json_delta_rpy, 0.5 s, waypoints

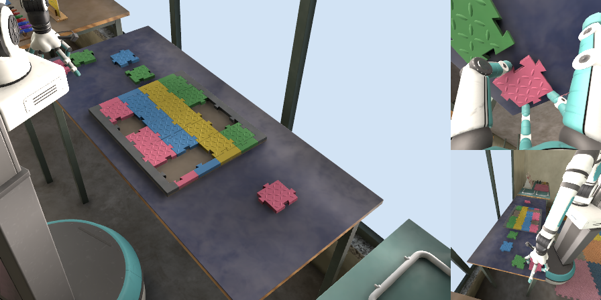R 458 290 17, 0 0 -100, -96 29 0, 86, tips 0 -51 146, 112 -36 129, 30 42 147, -30 41 146, -110 -36 132. Base. Camera -422 -890 938, 63 33 -70, 49 -87 3

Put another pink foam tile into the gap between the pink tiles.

{"arm": {"position": {"x": -0.2, "y": -0.4, "z": 11.6}, "rotation": {"roll": 0.2, "pitch": 0.2, "yaw": 0.4}, "grip": 0.52, "thumb": {"thumb_x": 0.0, "thumb_y": 3.0, "thumb_z": 0.0}, "index": {"index_x": -6.7, "index_y": 2.1, "index_z": 6.0}, "middle": {"middle_x": -1.2, "middle_y": -1.5, "middle_z": -0.1}, "ring": {"ring_x": 1.0, "ring_y": -1.9, "ring_z": 0.0}, "little": {"little_x": 0.0, "little_y": 1.0, "little_z": 0.0}}, "base": {"forward": -0.1, "left": -0.7, "turn_left": 0.0}}
